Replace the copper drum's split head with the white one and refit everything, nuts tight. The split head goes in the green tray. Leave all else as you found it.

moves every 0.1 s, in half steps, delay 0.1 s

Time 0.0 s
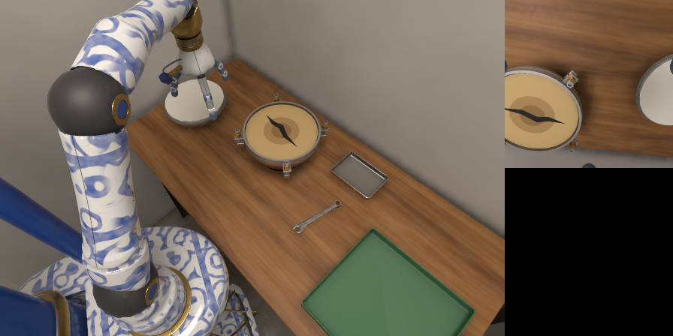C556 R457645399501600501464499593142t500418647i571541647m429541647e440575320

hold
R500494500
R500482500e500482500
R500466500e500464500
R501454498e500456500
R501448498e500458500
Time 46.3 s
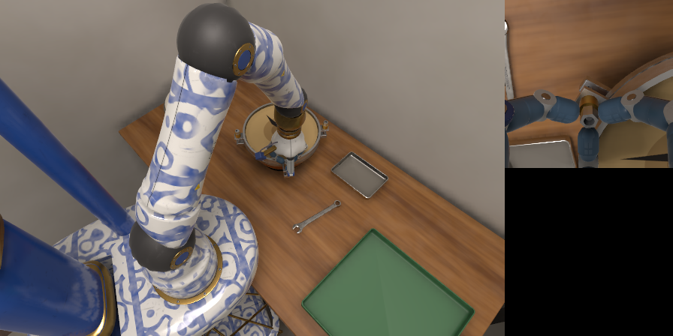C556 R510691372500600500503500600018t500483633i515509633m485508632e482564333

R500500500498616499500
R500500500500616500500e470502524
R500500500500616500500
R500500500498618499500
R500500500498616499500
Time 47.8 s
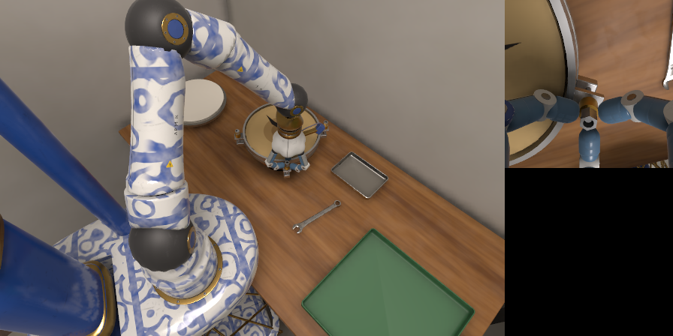C556 R510691372500600500467500406016t500484633i514508633m486509633e457571354

R500500500500546500500t500505500i495498500m500499500
Rt500500499i498499499m502499498
R500500500t500501497i496498496m505497496
Rt500502497i495497495m507496495
R500500500500492500500m506497496
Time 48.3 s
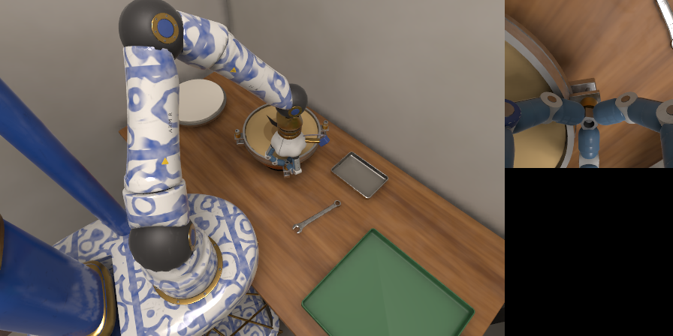C556 R510691372500600500442500419011t500487632i511506633m488507633e456572355

R500498500500450500500m505497497
R500498500500406500500i495498497
R500498500501386503500t500503499m505497497
R500498500501380503500t500503498i494497496m506497496
R500498500502382501500t500504498m507497496
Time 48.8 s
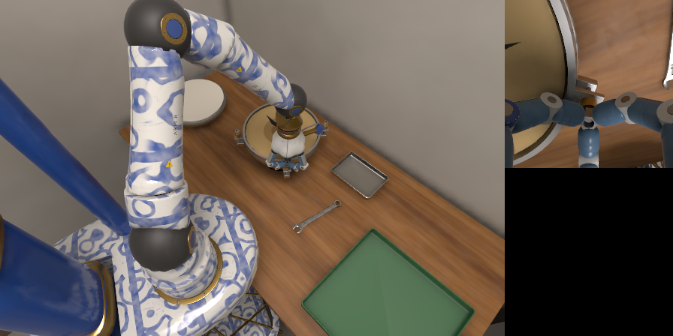C556 R510691372500600500497500400009t500487632i511506632m489506632e460570351

R500498500502384501500
R500498500502382501500
R500498500502382501500
R501498498501382503500
R501498498501382503500
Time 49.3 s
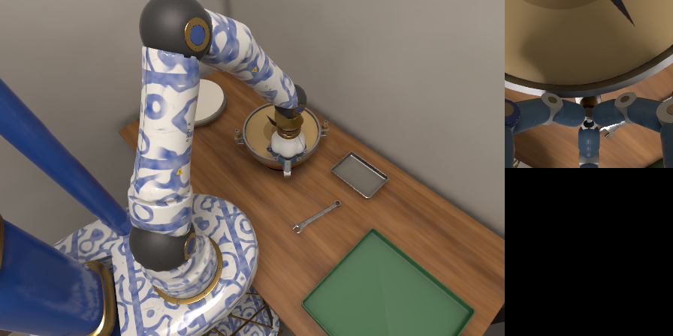C556 R510691372500600500589500454009t500488632i511506632m489507632e469566344

R500498500502384501500
R500498500502384501500e520496482
R500498500501382503500
R501498498501382503500
R501498498502384501500
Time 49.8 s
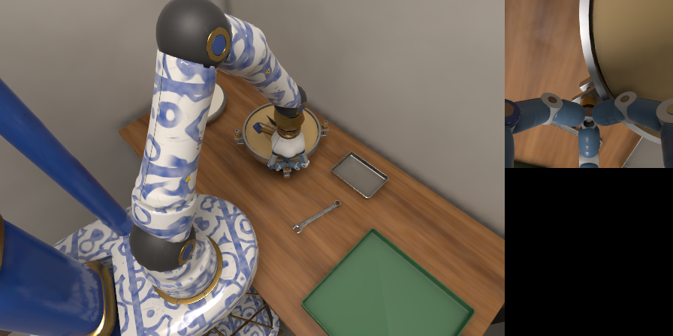C556 R510691372500600500579500561009t500488632i511506632m489506632e476565339

R500498500502384501500
R500498500502384501500
R500498500502384501500
R500496500502384501500
R500496500502382501500
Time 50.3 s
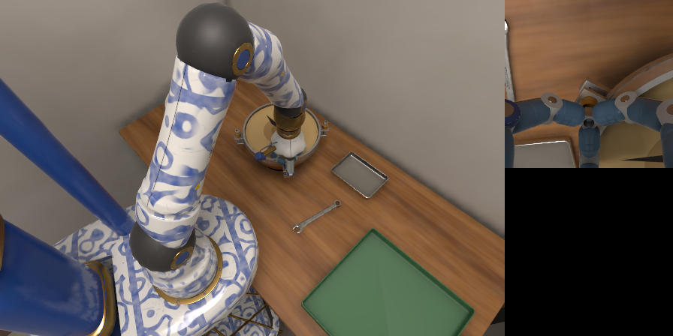C556 R510691372500600500480500598009t500488632i511506632m489507632e483564333

R500496500502382501500
R500496500502386501500t500503498i495498497m504497497
R500496500500400500500t500501499i498499499m502499499e518502485
R500496500500424500500t500499500i501500500m499500500
R500498500500454500500t500498500i501500500m499501500
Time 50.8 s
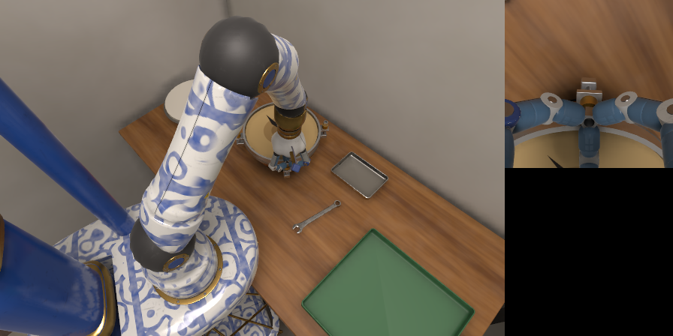C556 R510691372500600499403500523010t500487632i512506633m489507633e491565326

Ri501501499m498501499
Rt500498500i502501499m498501499
Rt500497500i502501499m498501499
R500498500500508500500t500498500
R500500500500550500500i501501500m499501500
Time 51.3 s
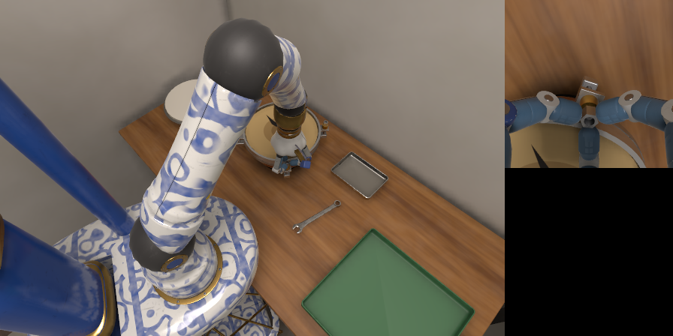C556 R510691372500600499401500511016t500484632i514507632m486508632e492565326

R500500500500594500500t500499500
R500500500500614500500
R498500499497618501500
R498500499497618501500
R500500500498616499500
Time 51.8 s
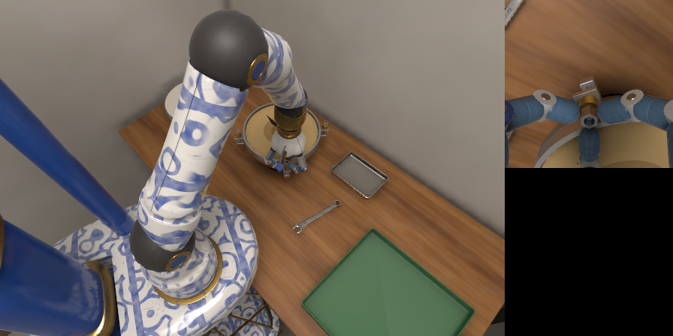C556 R510691372500600500440500580018t500483632i515508632m486509632e487564330

R500500500498616499500
R500500500498618499500
R500500500498616499500
R500500500498616499500
R500500500498616499500e469502525
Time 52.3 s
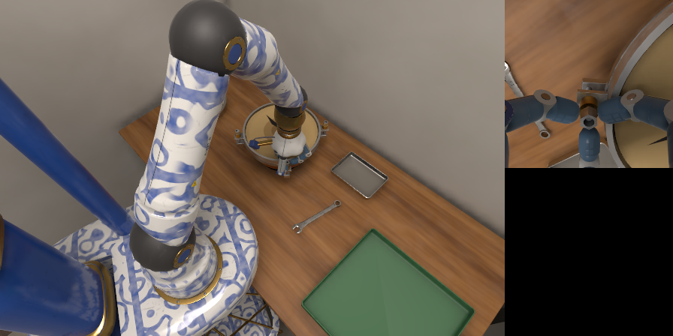C556 R510691372500600500546500589018t500483632i515508632m486509632e480564336

R500500500498616499500
R500500500498616499500
R500500500498616499500
R500500500499618497500
R500500500499616497500
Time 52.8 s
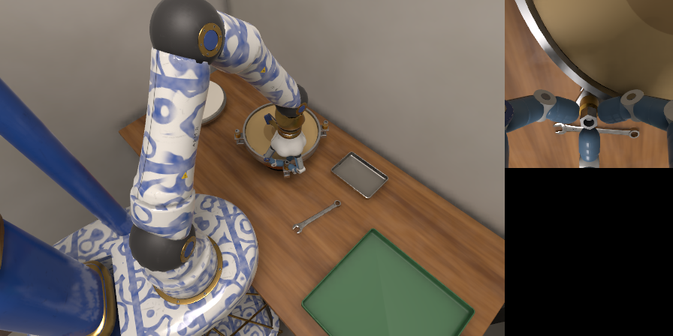C556 R510691372499600500600501497018t500483632i515508632m486509632e472565342

R500500500498616499500
R500500500498618499500
R500500500499618497500
R500500500499616497500
R499500502498616499500
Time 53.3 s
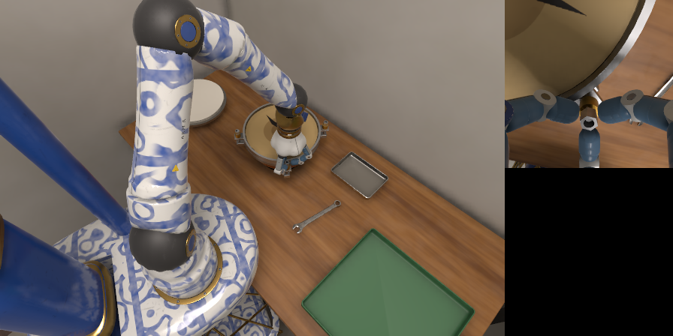C556 R510691372500600500541500409018t500483632i515508632m486509632e464567348

R500500500498612499500t500503500i498499500m502499500e464520530
R500500500498598499500t500505500i496498500m504497500
R500500500498578499500
R500500500500546500500t500504500i500501500m504497500
Rt500499500i499500500m500499500
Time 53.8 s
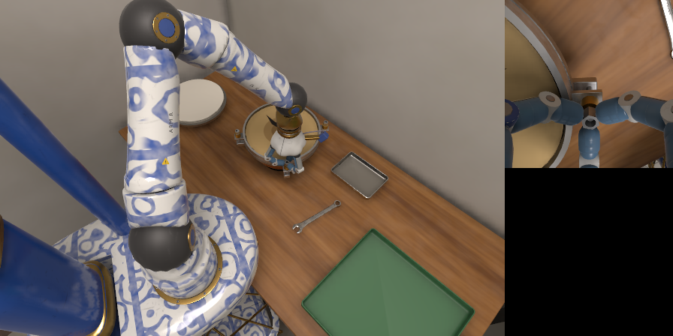C556 R510691373500600500443500418012t500487632i513507633m488507633e455572355

Rt500501499i496498498m502498498
Rt500503498i493496496m505497496
R500500500500492500500t500503498i495497497m505498497
R500498500500450500500
R500498500500404500500i496497497
